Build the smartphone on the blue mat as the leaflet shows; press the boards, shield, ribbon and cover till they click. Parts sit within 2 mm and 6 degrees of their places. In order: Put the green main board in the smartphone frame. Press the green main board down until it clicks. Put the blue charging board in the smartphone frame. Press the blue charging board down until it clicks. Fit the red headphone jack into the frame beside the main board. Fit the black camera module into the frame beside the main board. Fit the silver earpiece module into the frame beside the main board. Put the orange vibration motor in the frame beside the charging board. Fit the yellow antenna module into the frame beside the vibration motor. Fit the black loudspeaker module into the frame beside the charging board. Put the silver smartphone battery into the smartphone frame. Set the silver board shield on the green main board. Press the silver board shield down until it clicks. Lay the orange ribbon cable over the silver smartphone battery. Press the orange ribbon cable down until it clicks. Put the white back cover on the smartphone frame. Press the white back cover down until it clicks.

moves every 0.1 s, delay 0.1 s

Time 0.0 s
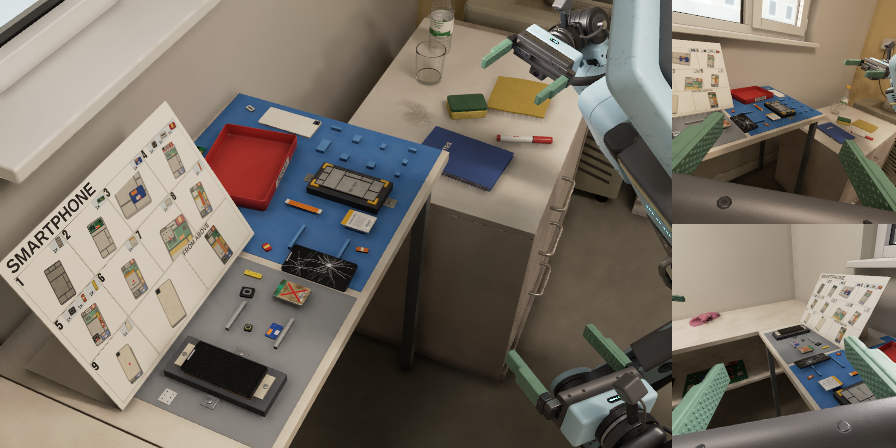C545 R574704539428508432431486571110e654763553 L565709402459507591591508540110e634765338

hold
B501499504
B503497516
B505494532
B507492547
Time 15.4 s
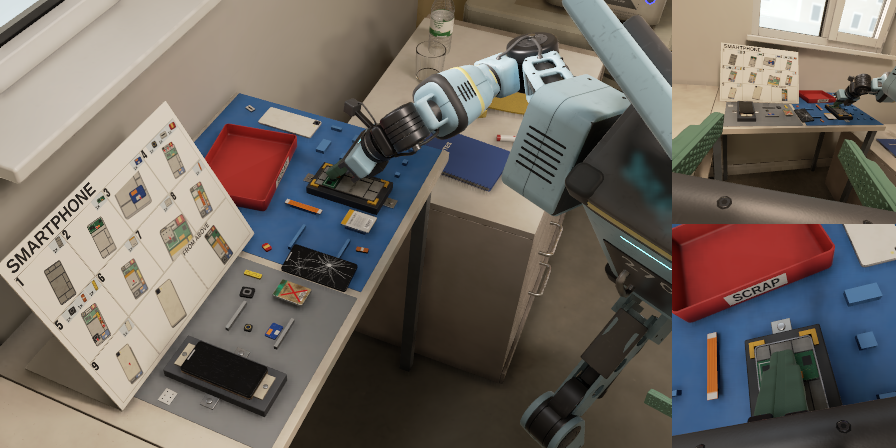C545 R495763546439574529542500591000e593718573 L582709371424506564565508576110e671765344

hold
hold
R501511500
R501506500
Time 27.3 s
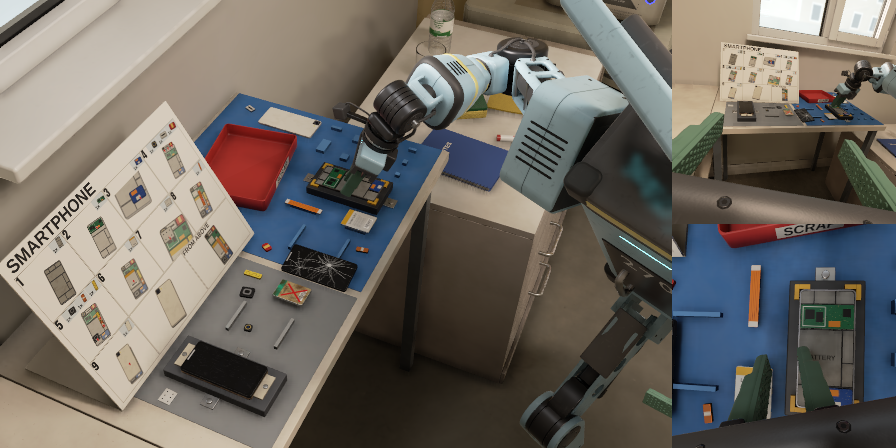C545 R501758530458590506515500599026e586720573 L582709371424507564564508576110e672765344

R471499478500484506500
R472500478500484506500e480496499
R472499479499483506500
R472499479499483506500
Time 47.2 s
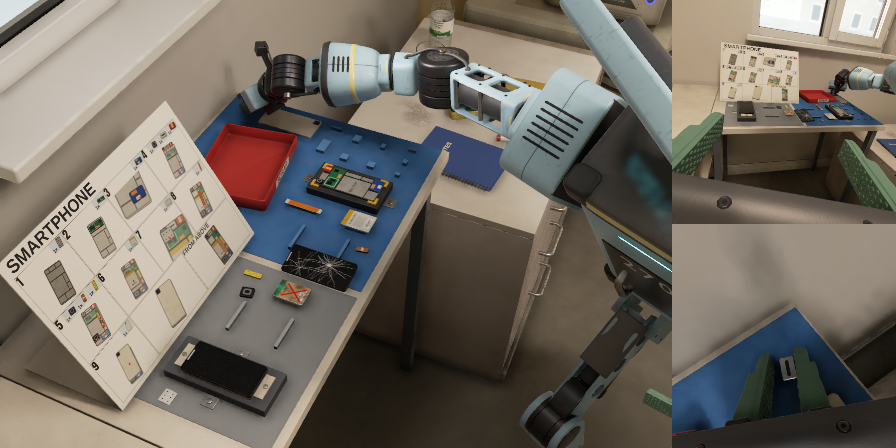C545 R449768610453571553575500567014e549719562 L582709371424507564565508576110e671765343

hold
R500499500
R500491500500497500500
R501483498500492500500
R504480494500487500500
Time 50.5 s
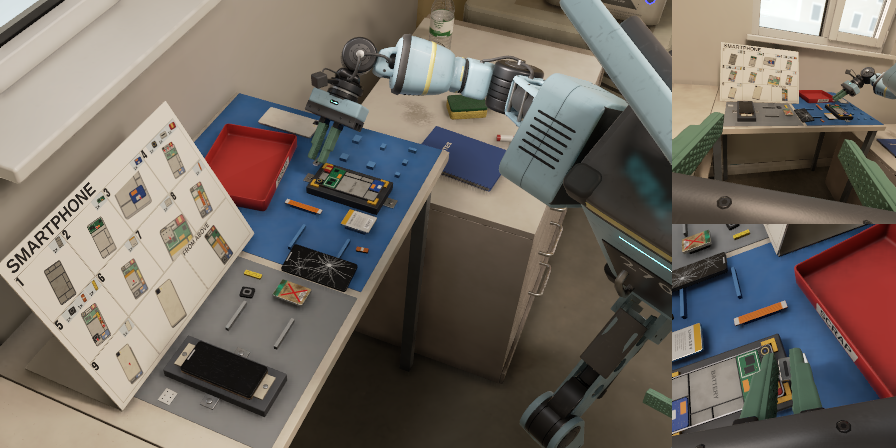C545 R489758549463571439414499551013e585730569 L582709371424507564565508576110e671765343

R505507494
R502505498500499500500
hold
hold
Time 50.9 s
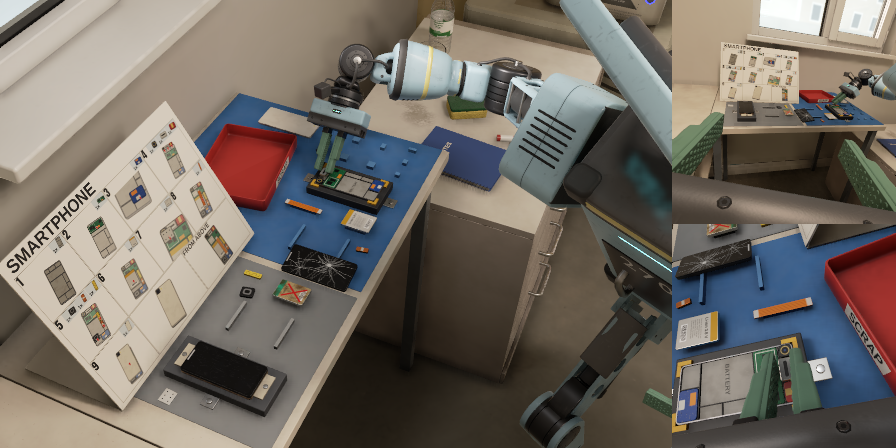C545 R491761546470571436409500542013e584731569 L582709371424507564565508576110e671765343

hold
R499502500
R499504499
R500504499
R500503500
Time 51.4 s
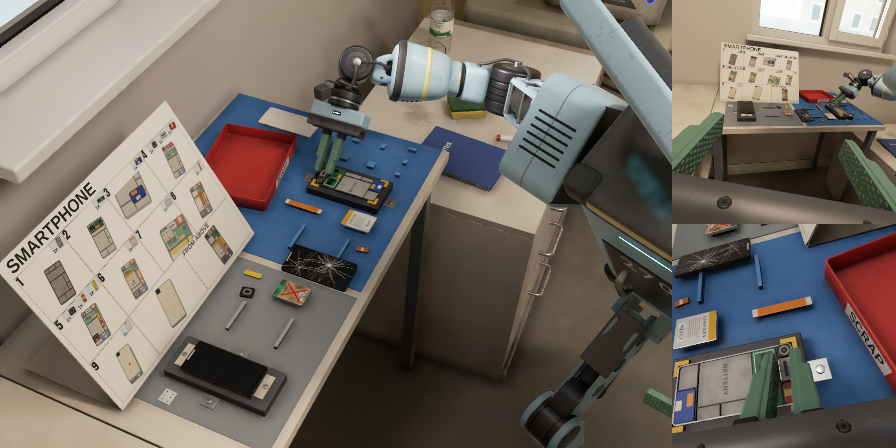C545 R491762545470571436409500542013e584731569 L582709371424507564565508576110e671765343

R499502500
hold
hold
R500500500500500500504
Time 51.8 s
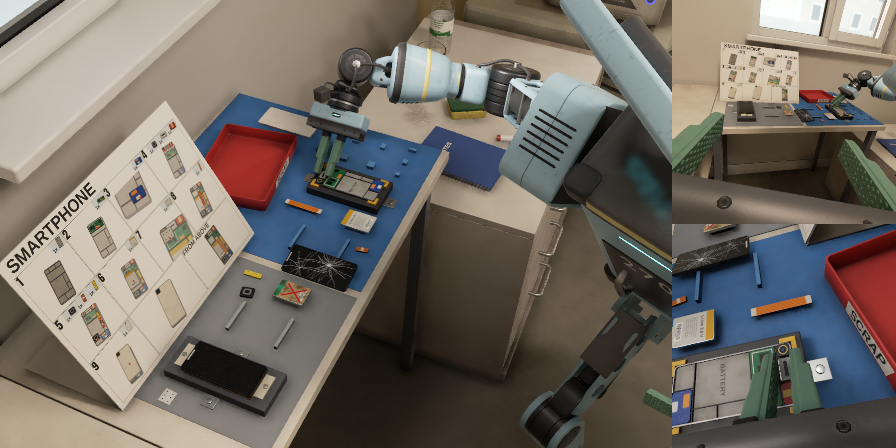C545 R491762545470571436409500542013e584731569 L582709371424507564565508576110e671765343

hold
hold
R500496500
R500492500
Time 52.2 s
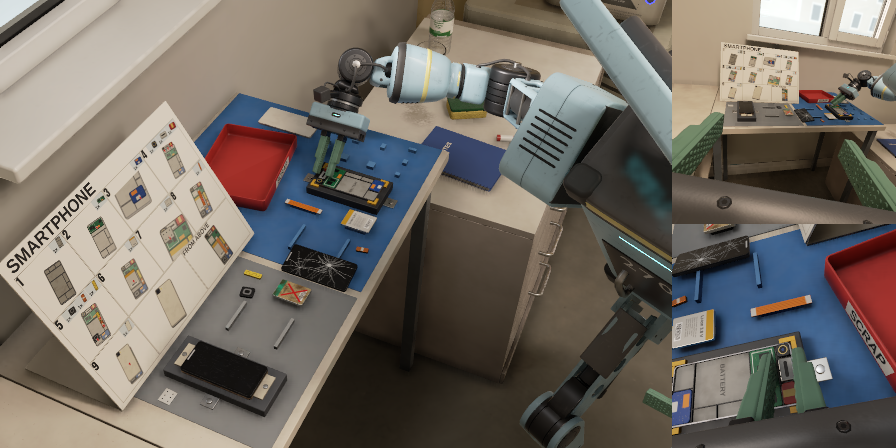C545 R491762545470571436409500542017e584731569 L582709371424507564565508576110e671765343

R500494500
hold
hold
R503494492500499500511
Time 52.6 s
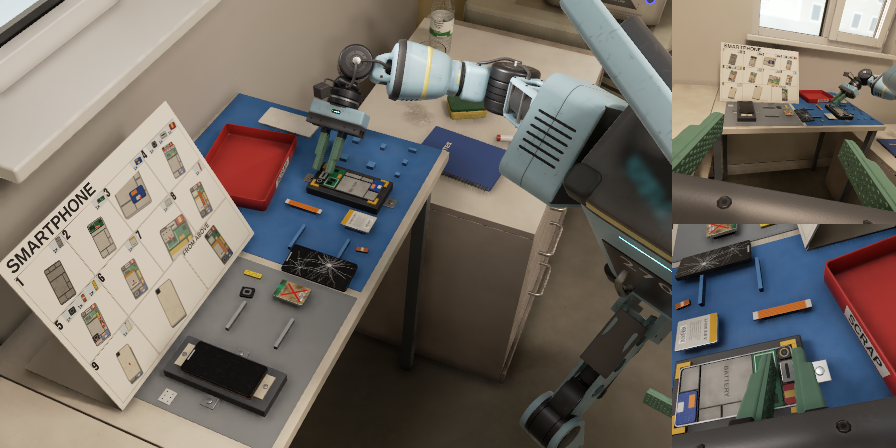C545 R491760545470571436409500542017e584731569 L582709371424507564565508576110e671765343

R507490481501497499500
R513492467501496499500
R517496456501495499500
R519499450502494500500
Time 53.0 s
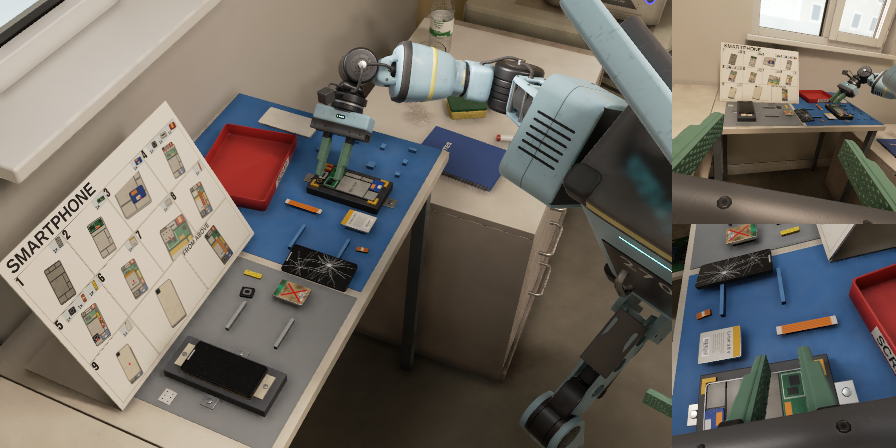C545 R495758535474572436408500538028e585730569 L582709371424507564565508576110e671765343

R520499447502493500500
R519499448502493499500
R518500451501493499500
R517502456501494499500
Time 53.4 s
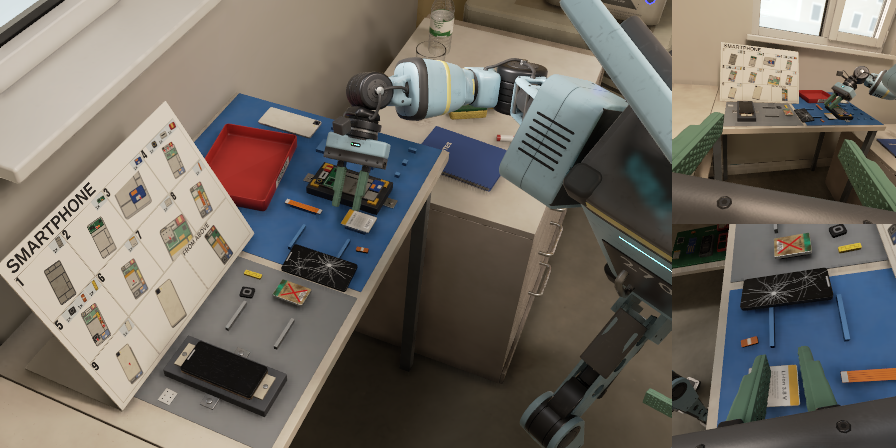C545 R503758513481575436404500529028e587730569 L582709371424507564565508576110e671765343

R514504464501495500500
R509510476
R504513488500498500500
R502509496
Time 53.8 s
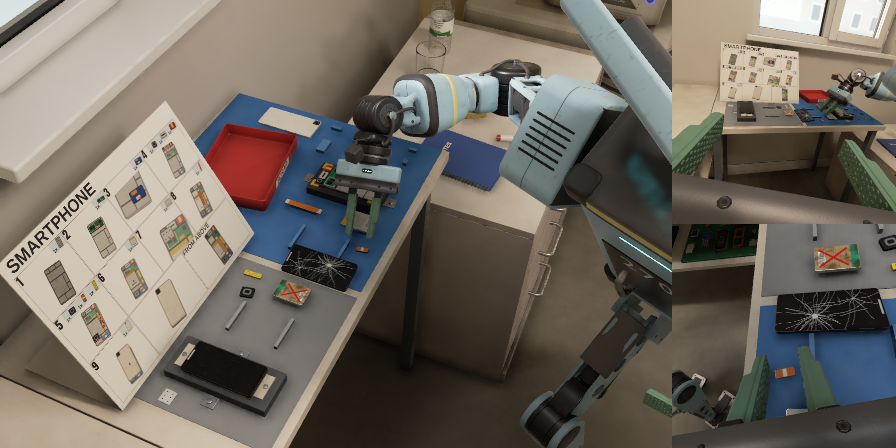C545 R508761500485575436403500523028e585730569 L582709371424507564565508576110e671765343

hold
hold
hold
R501510500500502500500
R502519500500503500500
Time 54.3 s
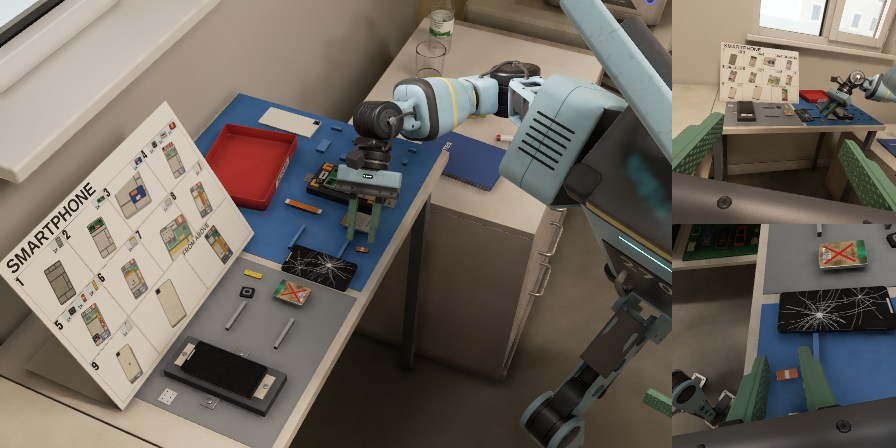C545 R508762499485575436403500522028e585731569 L582709371424507564565508576110e671765343

R503519500
R501514500
R500508500
hold
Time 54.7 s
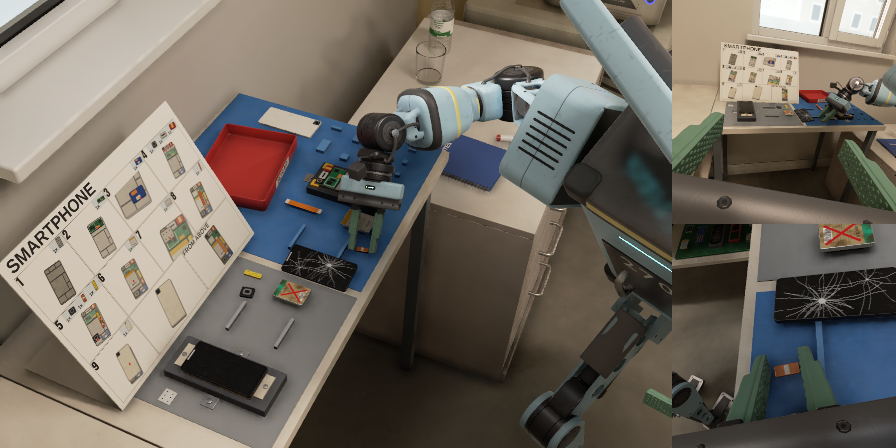C545 R509769499484575436403500525028e588733568 L582709371424507564565508576110e671765343

hold
R500501500
R500499500
R500498500
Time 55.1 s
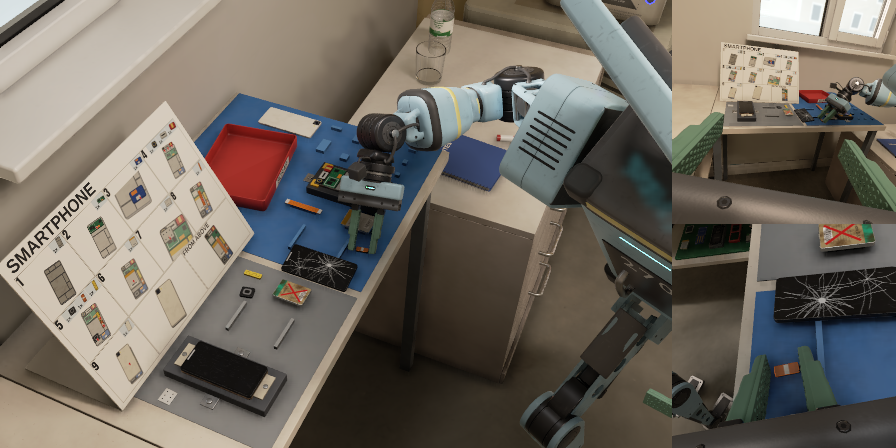C545 R509769499484575436403500525028e588733568 L582709371424507564564508576110e671765343

hold
hold
R500500500500500500493
hold
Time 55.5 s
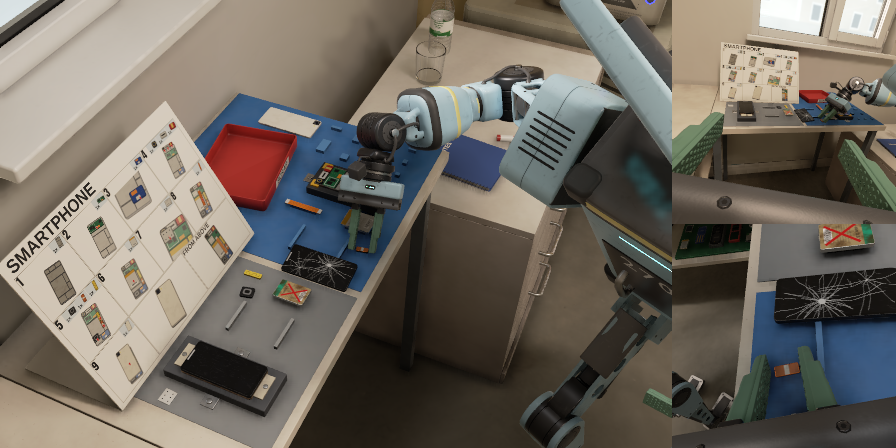C545 R509769499484575436403500525028e588733568 L582709371424507564565508576110e671765343

hold
hold
R500498500
R500491501500501500500
R500483503500502500500
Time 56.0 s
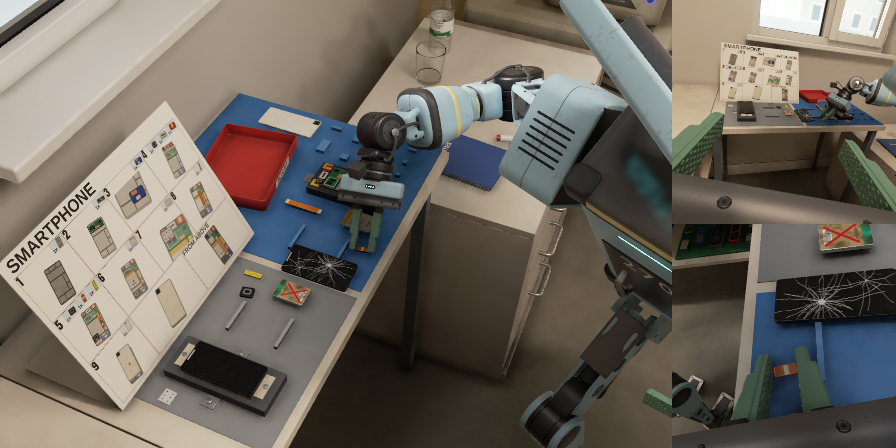C545 R509768499484575436403500525023e588733568 L582709371424507564565508576110e671765343

R501476512500503500500
R502474524500504500500
R502483537500505500500
R503493547500505500500
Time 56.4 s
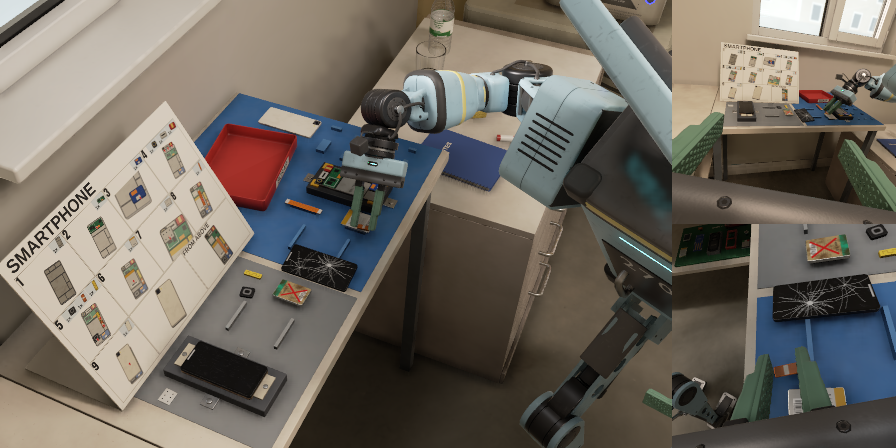C545 R510758506480575437405500530023e591731569 L582709371424507564565508576110e671765343

R504499551500505499500
R504501551500505500500
R503501547500505500500
R503502542501504500500
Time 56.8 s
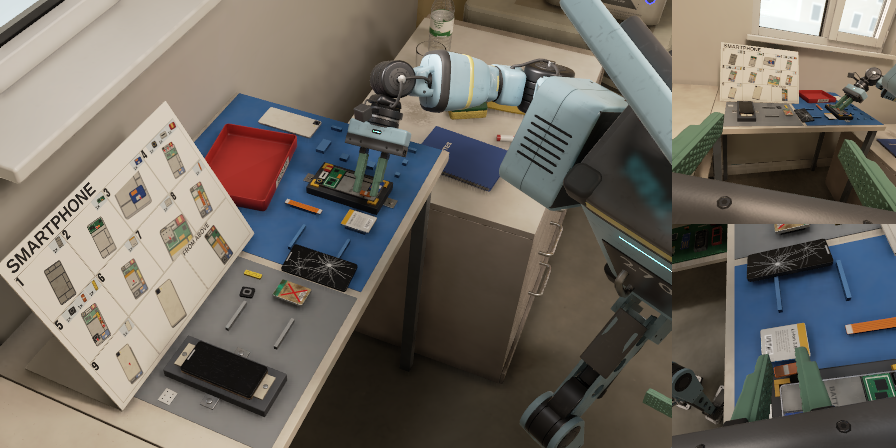C545 R511757528475575439407500537023e600731569 L582709371424507564565508576110e671765343

R502504534501504500500
R502506526
R501508516500502500500
R500509507
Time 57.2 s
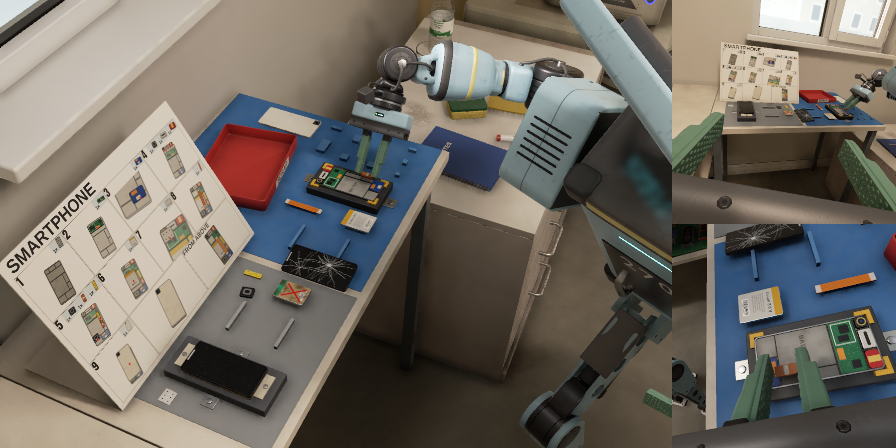C545 R512759541473575440409500541023e604730568 L582709371424507564565508576110e671765343

hold
R500502500
hold
hold
R500502500
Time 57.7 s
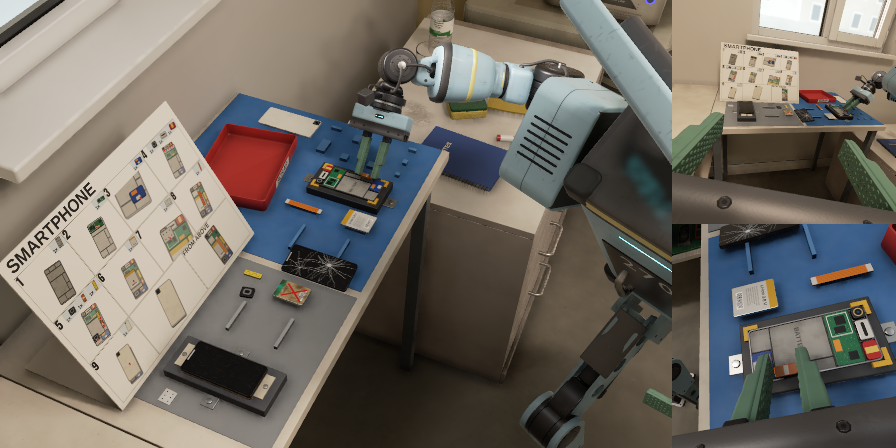C545 R512761542472575441409500542023e604731568 L582709371424507564565508576110e671765343

R499504500500499499500
R499504500
R500503500500500500500
hold
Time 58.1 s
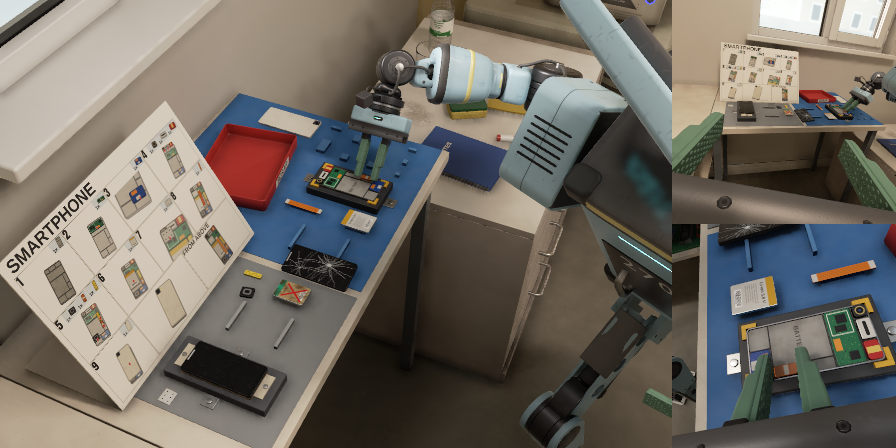C545 R512762542473576440409500541023e604731568 L582709371424507564565508576110e671765343

hold
R500500501
R500501501500500500504
hold
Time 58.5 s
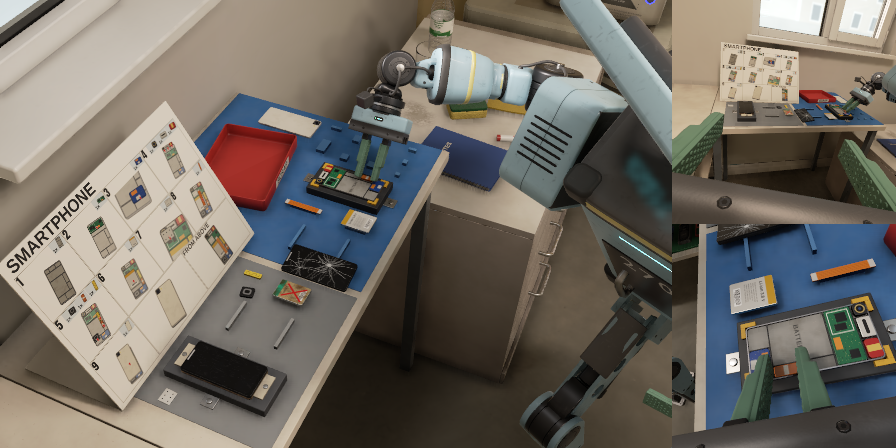C545 R512763542473576440409500542025e604731568 L582709371424507564565508576110e671765343

R500500500
R500496500
R500492500
R500493500
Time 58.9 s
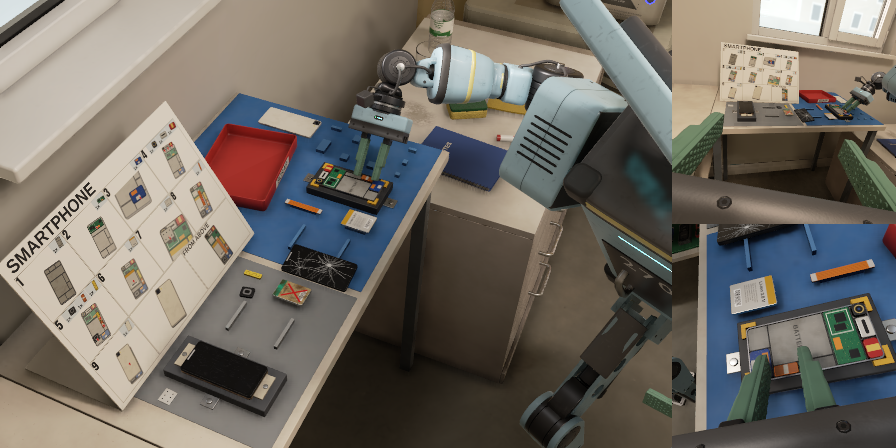C545 R512762543473576440409500542027e604731568 L582709371424507564565508576110e671765343

hold
hold
hold
R494495493500504500491
R487490486500509500500
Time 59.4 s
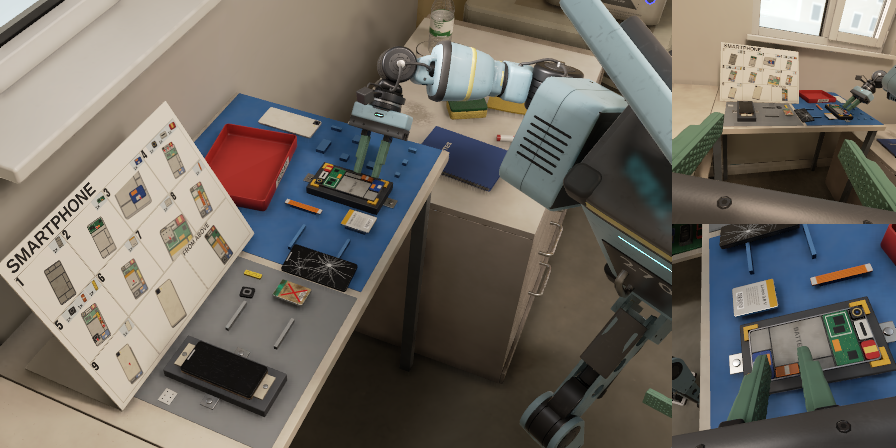C545 R512760543473576440409500542027e604730568 L582709371424507564565508576110e671765343

R482492480500514500500
R479496477500517500500
R477498476500518500500
R476499476500519501500
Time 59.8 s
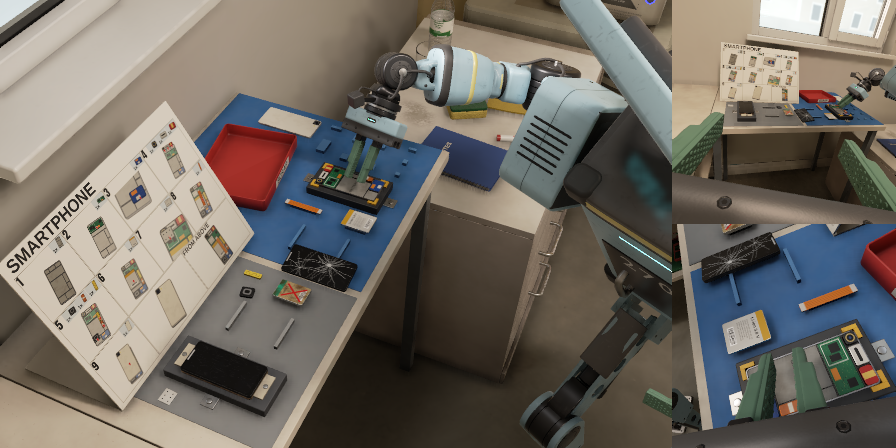C545 R505758535462576447418500558018e602730568 L582709371424507564565508576110e671765343

R477500476500519501500
R477500476500520500500
R477499476500519500500
R477499475500519500500
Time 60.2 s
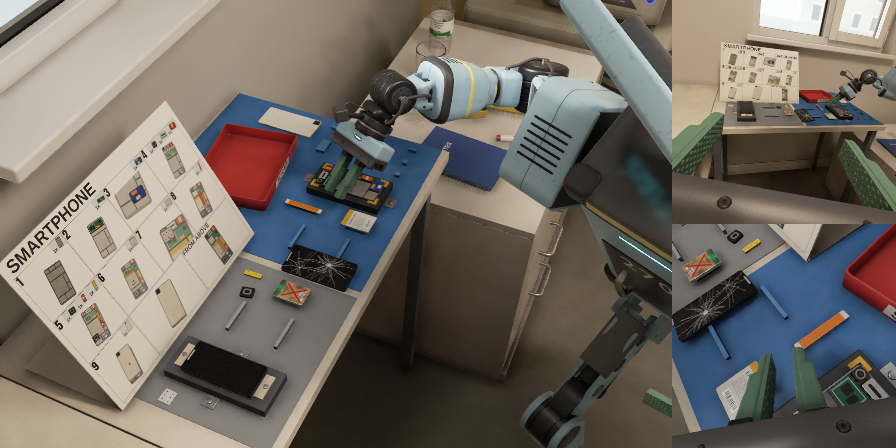C545 R495758524449576460438499578018e596730569 L582709371424507564565508576110e671765343

R477500476499519500500
R477500476499519500500
R478500477500519500500
R478499476500520500500
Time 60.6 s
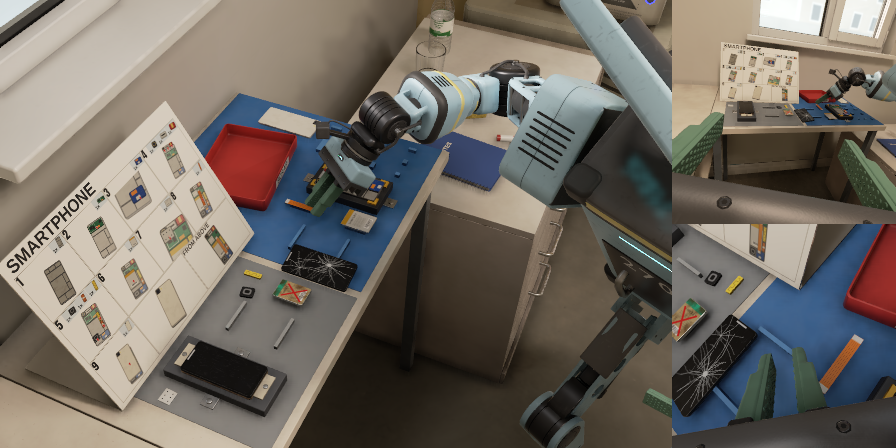C545 R485758514440576475462500592018e582731569 L582709371424507564564508576110e671765343

R477499476500520500500e450492491
R477500476500519500500e447485489
R478501477500519500500e446478486
R478500476499519500500e443468482
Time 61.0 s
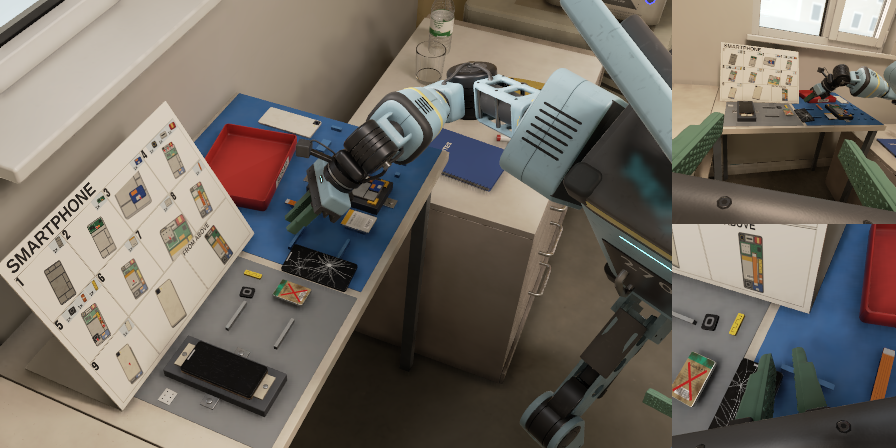C545 R475758503435576493489499599018e561728565 L582709371424507564564508576110e671765344

R478499476499519500500
R479501477500519499500
R480502481500518500500
R482504484500517500500
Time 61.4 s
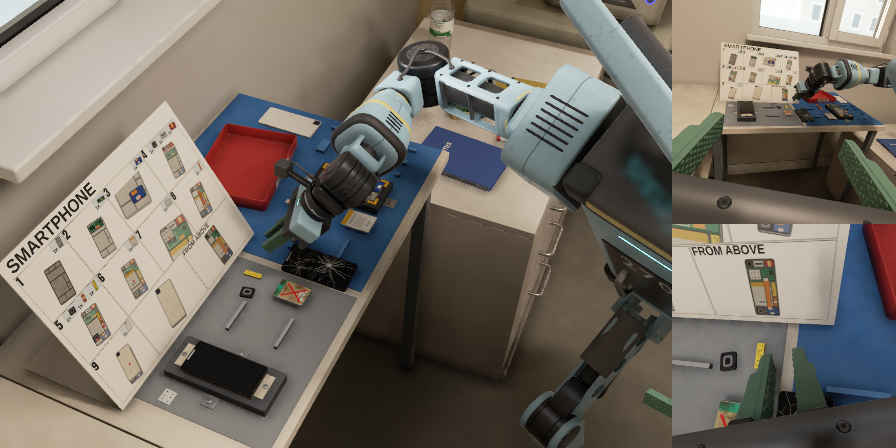C545 R466758493436576512517499598018e536709555 L582709371424507564564508576110e671765344

R487508487500513500500
R492512491500508500500
R496511496499505500500
R499505498
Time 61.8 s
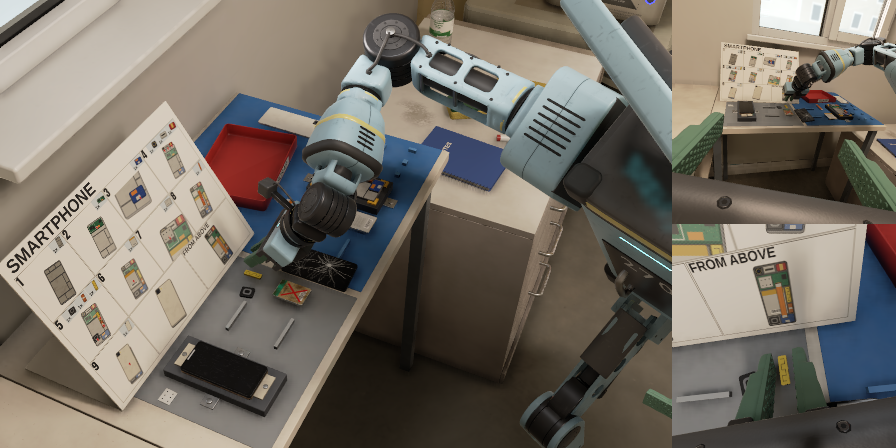C545 R460762487438575524536499593018e522689539 L582709371424507564564508576110e671765344

hold
hold
R500501500
R497509500500499499500
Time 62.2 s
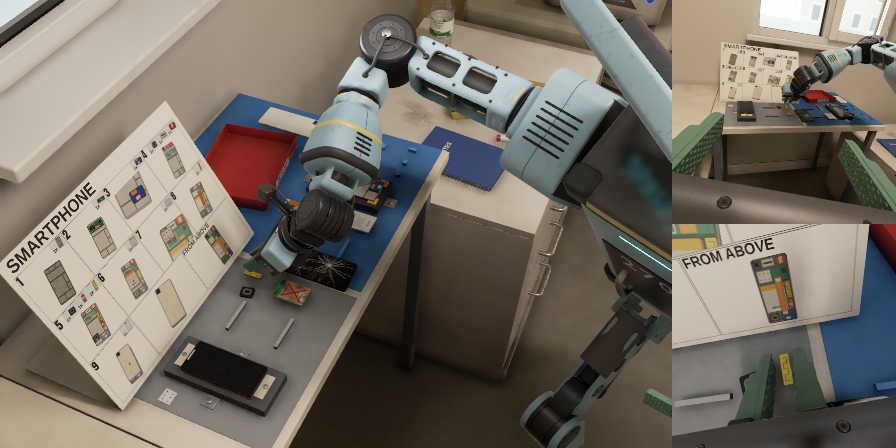C545 R460763486439575525538500593018e521688537 L582709371424507564564508576110e671765344

R496517500
R497517500
R499514500
R499508500
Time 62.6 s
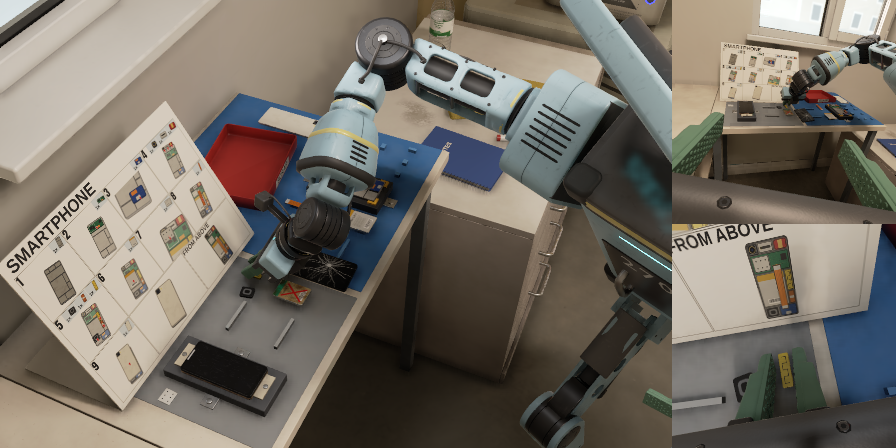C545 R459768486439576525537500593018e519688535 L582709371424507564564508576110e671765344

hold
hold
R500501500
R500498500
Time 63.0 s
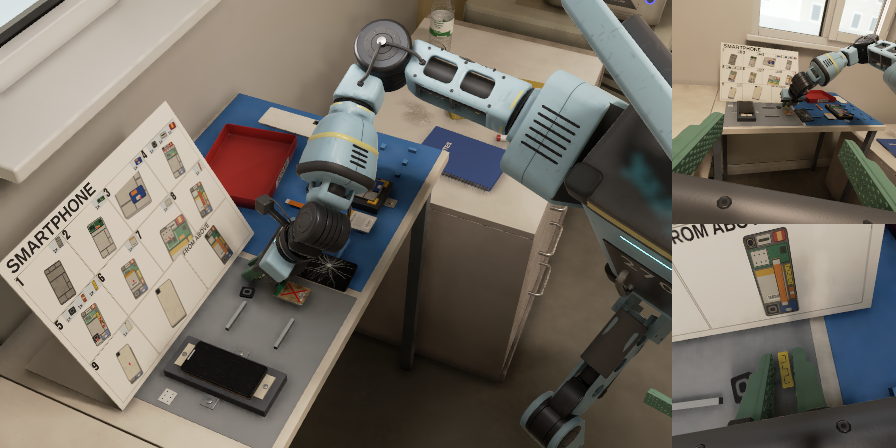C545 R459769486439575525537500593018e519688534 L582709371424507564565508576110e671765344

hold
hold
hold
R499499500500500500492
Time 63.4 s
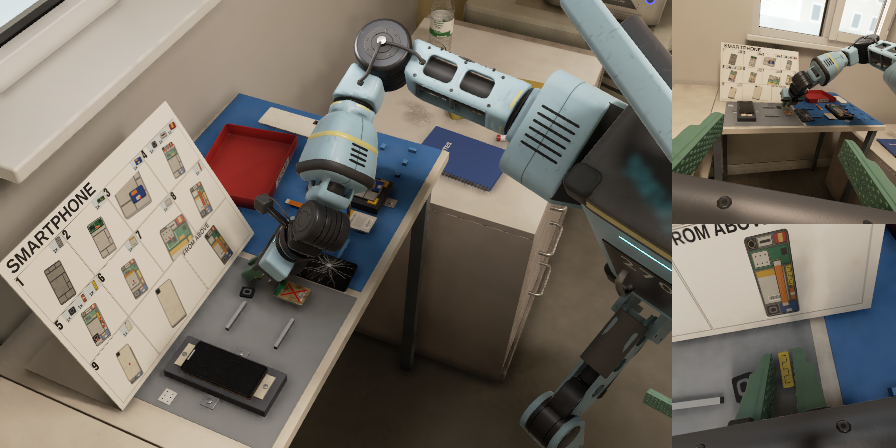C545 R459769486439576524537500593018e519688534 L582709371424507564564508576110e671765344

hold
R500500500
R500500500500500500497
hold
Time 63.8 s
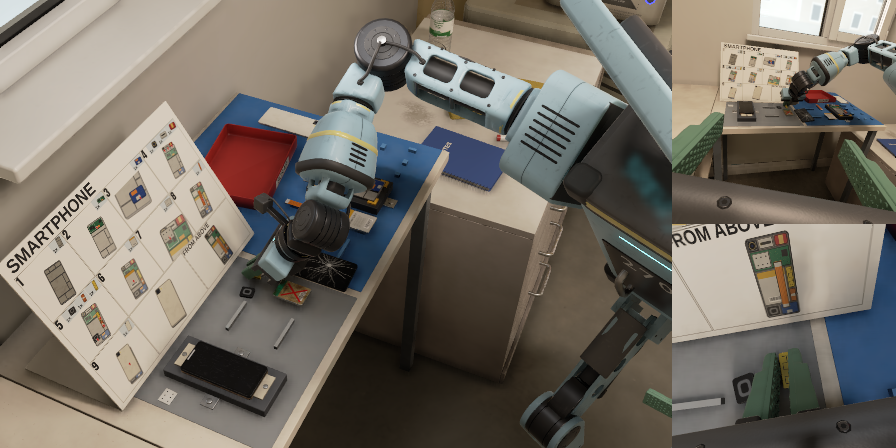C545 R459769486439576524537500593009e519688534 L582709371424507564565508576110e671765344

R500500500
R501495500
R501486500
R504478506500501500500
R511473515
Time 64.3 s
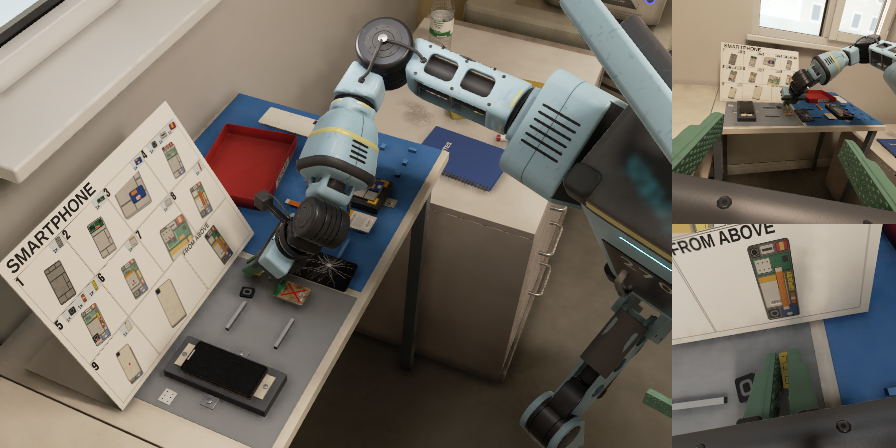C545 R459766486439576525537500593009e520688535 L582709371424507564565508576110e671765344

R519479525
R525490530
R527498534500501500500e544567538
R529500538e551561532
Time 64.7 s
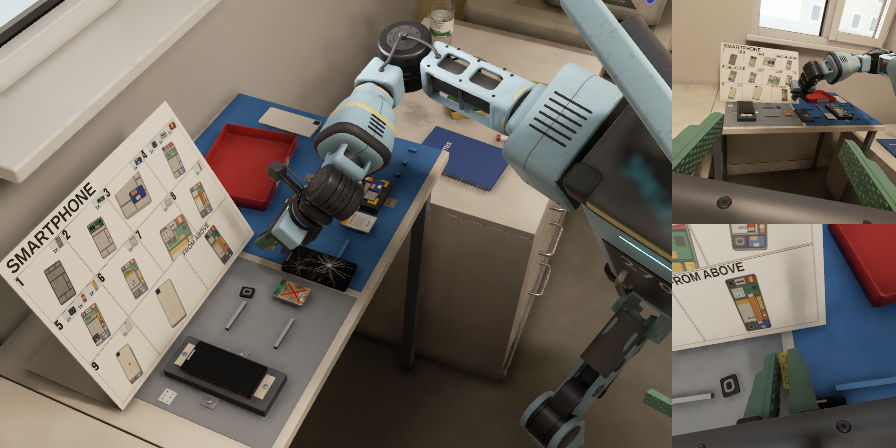C545 R466757496440576525538500593009e531703551 L582709371424507564565508576110e671765344

R531500543
R531500543501502501500
R531500544
R531500543
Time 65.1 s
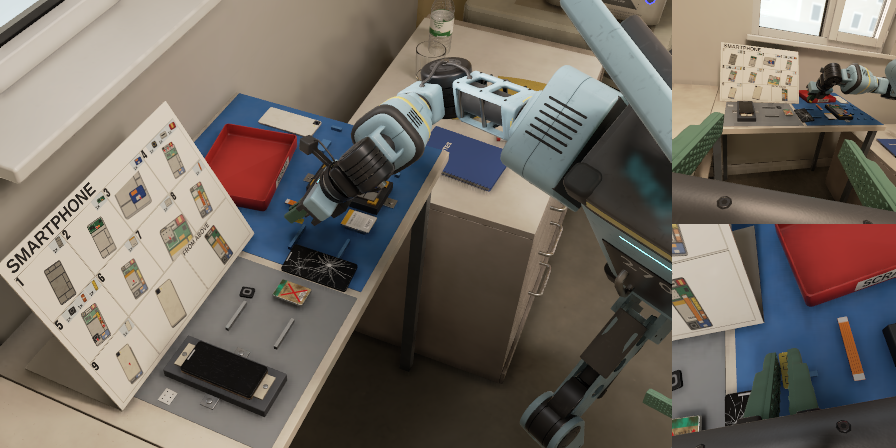C545 R479757513440576526539500592009e554726563 L582709371424507564565508576110e671765344

R531500543500501500500
R531500542500502500500e559510507
R530501541
R527501537
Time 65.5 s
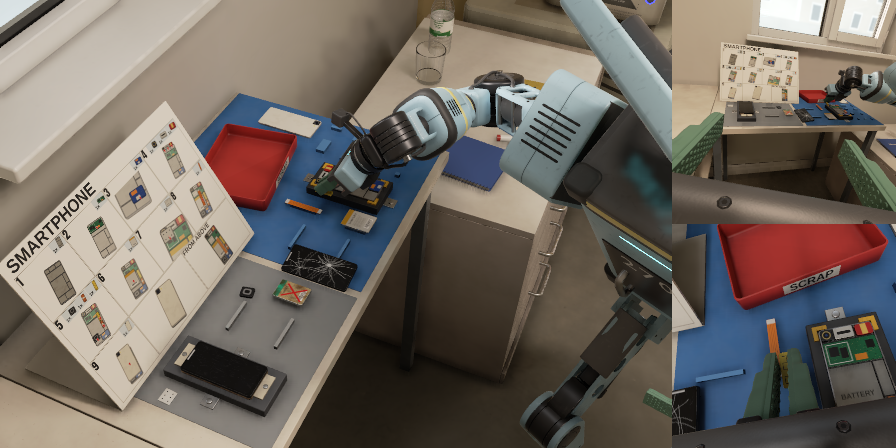C545 R492757532440576527541500591009e581735567 L582709371424507564565508576110e671765344

R523502532
R519505525500501500500
R514508518
R507510510
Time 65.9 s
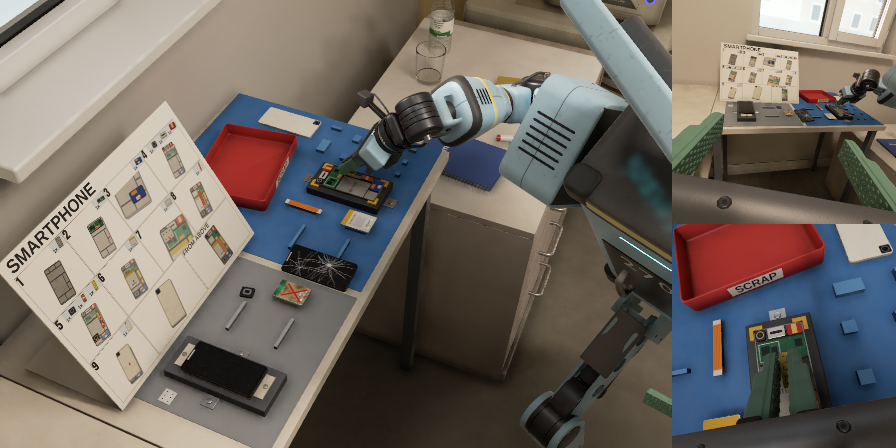C545 R502758546440576527541500591009e601736566 L582709371424507564565508576110e671765343

R502509504
R500505500
hold
hold
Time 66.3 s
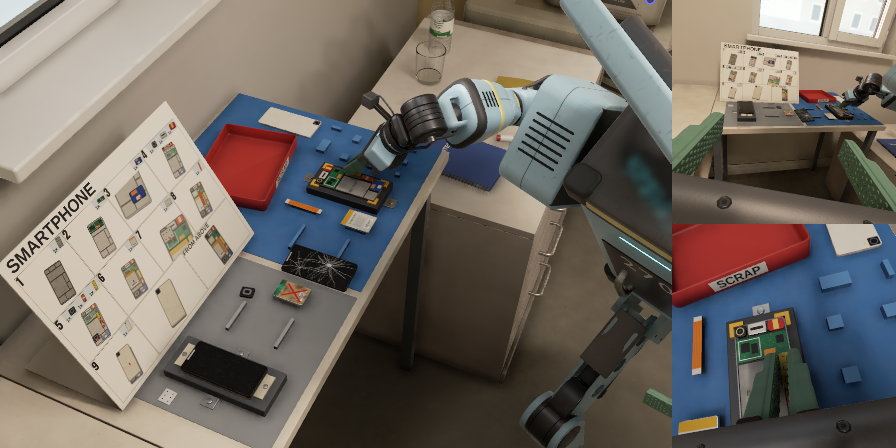C545 R504761549441576527542500591009e606737565 L582709371424507564565508576110e671765343

R500502500
R500505500
R500505500
R501503500
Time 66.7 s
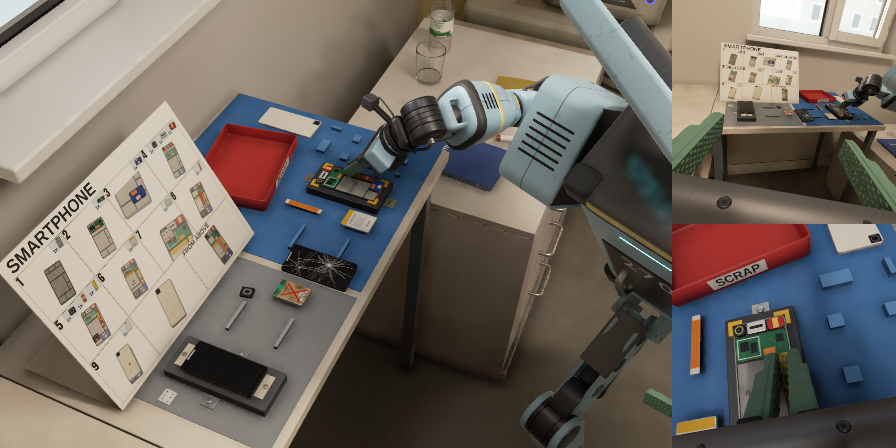C545 R504763548441576527542500591009e606737565 L582709371424507564565508576110e671765343

hold
hold
R500501501
R500501501500500500505
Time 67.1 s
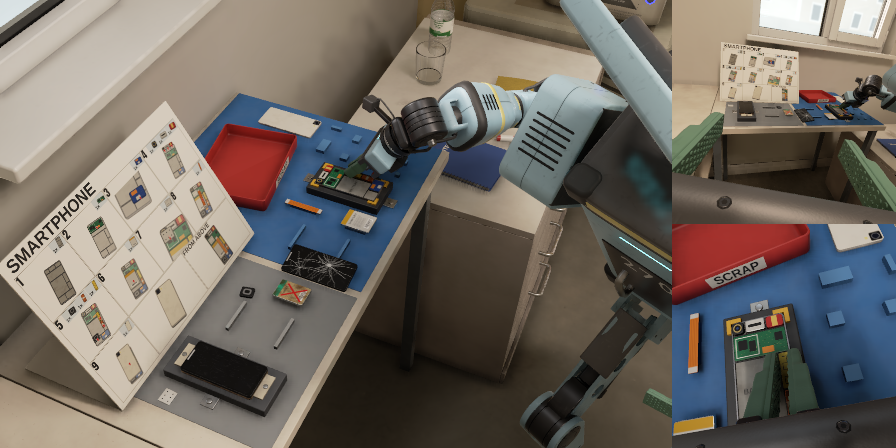C545 R505763548441576527542500591009e606737564 L582709371424507564565508576110e671765343

R500501500
hold
hold
R500499500
R500495500e499495503
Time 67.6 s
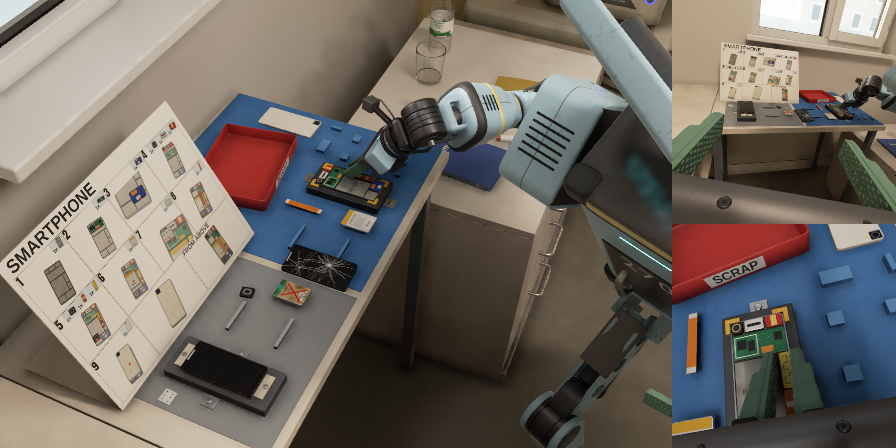C545 R505763549441576527542500591014e607737564 L582709371424507564565508576110e671765343

R500492500
R500494500
hold
hold
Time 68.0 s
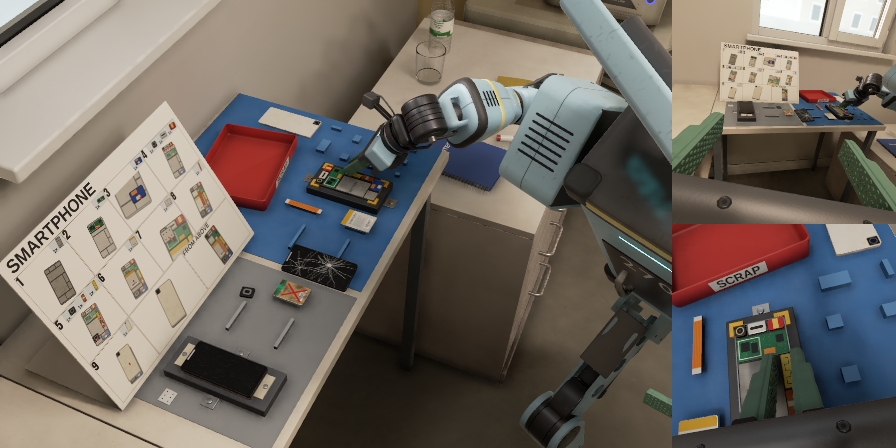C545 R505761549441576527542500591014e606736565 L582709371424507564565508576110e671765343

hold
R496494494500496500515
R491489487500491500500
R487491480500486500500
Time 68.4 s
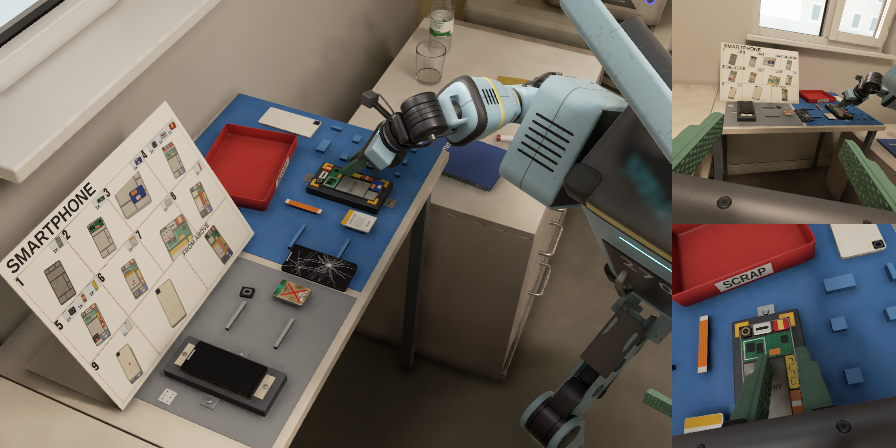C545 R503759547439576525538500593029e605735566 L582709371424507564565508576110e671765343

R484495475500483499500
R482498473500482499500
R481500472500481499500
R482500473500481500500e481491505
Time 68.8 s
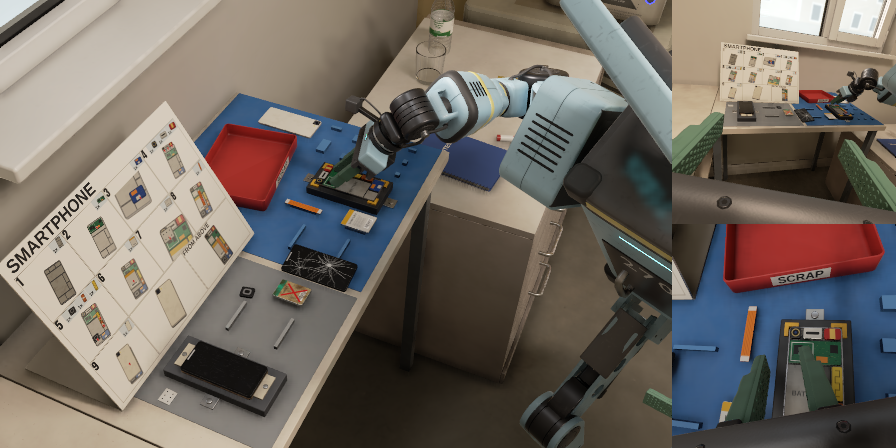C545 R496758536436576510514499599029e598733568 L582709371424507564564508576110e671765343

R482500473500481500500
R483500473500481499500
R483500472500481499500
R483500472500482500500
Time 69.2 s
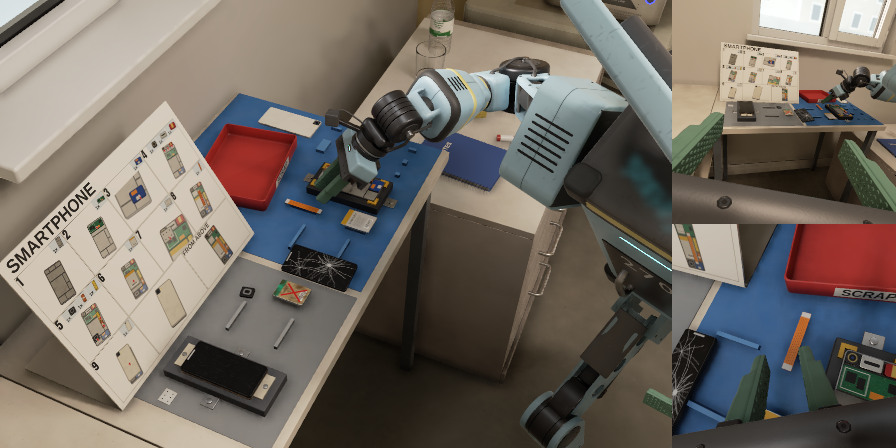C545 R489758524437577492486499599029e589729570 L582709371424507564564508576110e671765343

R482500473500482500500
R483500473500481499500
R483500473500481499500
R483500473500482500500e471487498
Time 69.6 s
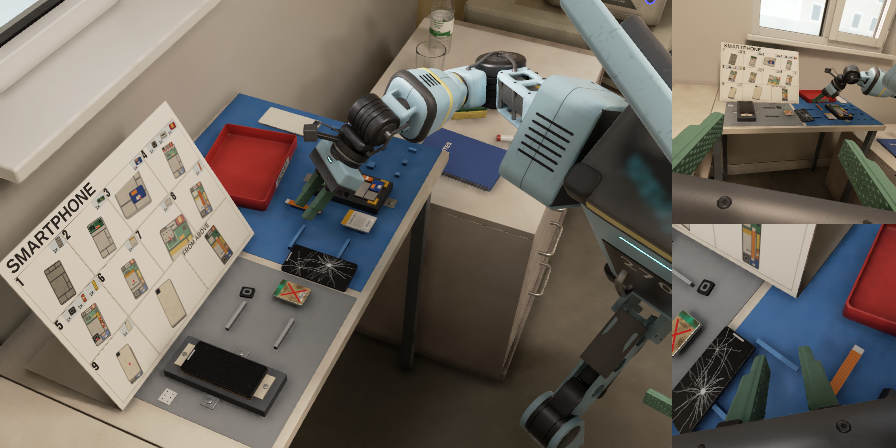C545 R481758512443578475459500591029e578726570 L582709371424507564564508576110e671765343

R483500473500482500500
R483500473500481499500
R483500473500481499500
R483499474501481500500
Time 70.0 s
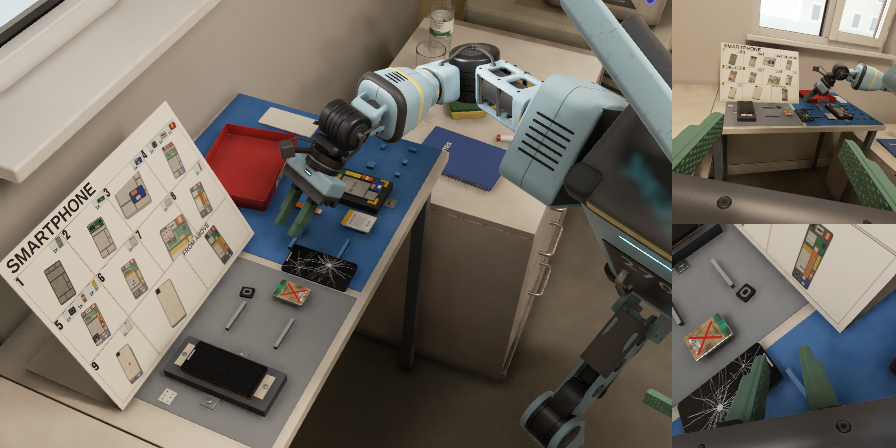C545 R474758500453579460435500576029e564720568 L582709371424507564564508576110e671765344

R484500474501482500500
R483500473501482500500
R483500474501481500500
R483500474500481500500
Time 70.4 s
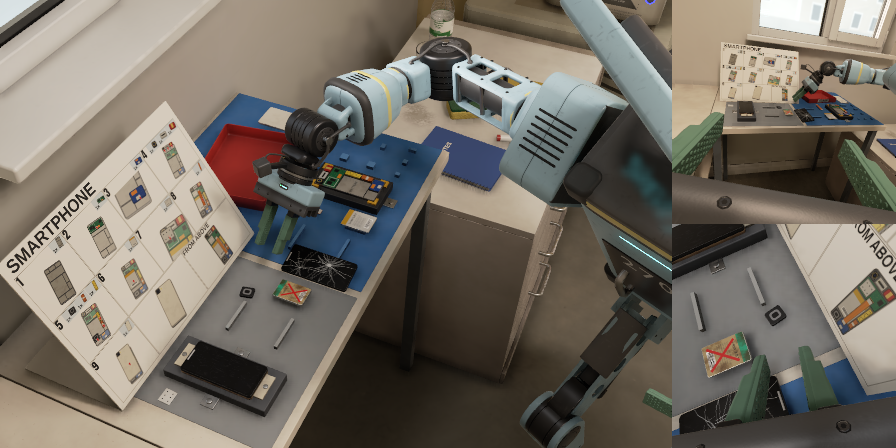C545 R467758489466579450417500556029e550715563 L582709371424507564564508576110e671765344

R483501474500481499500
R484503475501482500500
R485505477501483500500
R490510484501487500500
